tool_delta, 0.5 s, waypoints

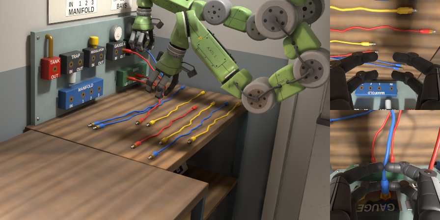R -62 410 1916, 0 100 1, -47 0 -88, 0, tips 19 -8 130, 18 7 130, -18 11 128, -18 -12 129. L 14 451 1474, -28 95 14, -45 0 -89, 23, tips 19 19 131, 18 -19 131, -18 -20 131, -18 20 131. Base. Camera 589, 3 32 95, 100 -9 0

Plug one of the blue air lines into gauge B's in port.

R499500500500500500519t500489501i500511501m500508502r500493501 L500500500500500500501t499500500i500499500m500499500r500501500 B500500500
